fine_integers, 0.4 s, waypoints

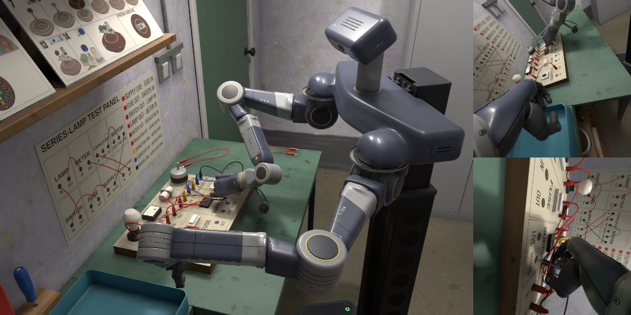R 424 -212 62, 14 -78 -62, 98 18 -1, 0, tips 16 37 105, 18 57 108, 6 45 62, -10 43 56, -22 41 51. L 554 259 159, 0 0 -100, 8 100 0, 10, tips 18 -30 106, 18 -65 108, 6 -44 75, -10 -40 66, -21 -39 59. Base. Camera 475 968 874, -8 -86 -50, -99 12 -5
42366,-21158,6196,14944,18061,-7350,0,1578,3696,10540,1840,5689,10776,612,4504,6246,-990,4292,5564,-2173,4143,5128,55412,25926,15871,-1300,-31367,35,962,1782,-2981,10614,1775,-6494,10758,589,-4391,7451,-969,-3995,6614,-2134,-3872,5923,0,0,0

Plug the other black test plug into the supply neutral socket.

42073,-20757,5724,14963,18039,-7336,17,1970,5106,9800,2201,4286,9929,614,4508,6240,-1007,4277,5557,-2123,4098,5172,55415,25900,15884,-1302,-31376,22,988,1781,-2975,10615,1771,-6476,10750,561,-4338,7517,-972,-3999,6625,-2094,-3920,5884,3,-1,-1
